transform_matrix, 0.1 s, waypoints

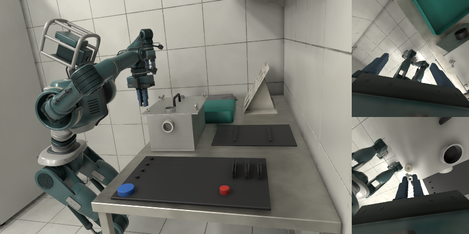R 382 -102 214, 0 0 -100, 94 -35 0, 13. L 327 330 302, 0 0 -100, 49 -87 0, 110. Base. Camera 702 -1213 464, -16 95 -27, 99 14 -10
right matrix: 0.349 0.937 0.003 0.382 0.937 -0.349 0.000 -0.102 0.001 0.003 -1.000 0.214; gripper: 0.013
left matrix: 0.870 0.492 -0.001 0.327 0.492 -0.870 -0.004 0.330 -0.003 0.003 -1.000 0.302; gripper: 0.110
base: 0.000 0.000 0.000

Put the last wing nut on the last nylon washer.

right matrix: 0.353 0.935 0.004 0.383 0.935 -0.353 0.003 -0.098 0.004 0.003 -1.000 0.213; gripper: 0.000
left matrix: 0.873 0.487 -0.007 0.327 0.487 -0.873 -0.002 0.329 -0.007 -0.002 -1.000 0.302
